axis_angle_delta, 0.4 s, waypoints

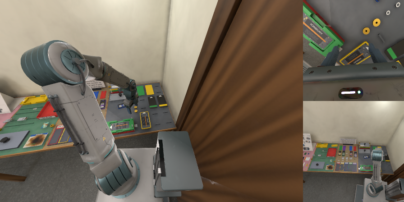R 48 -401 113, 1 0 -100, -46 -89 0, 74. Base. Head -91 47. Camera -79 71 704, -1 -68 -74, -100 2 0

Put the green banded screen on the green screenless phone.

position: -8.2 -7.8 0.0; rotation: 0.01 0.00 -1.00 28.9
base: 0.0 0.0 0.0
head: 0.1 0.0
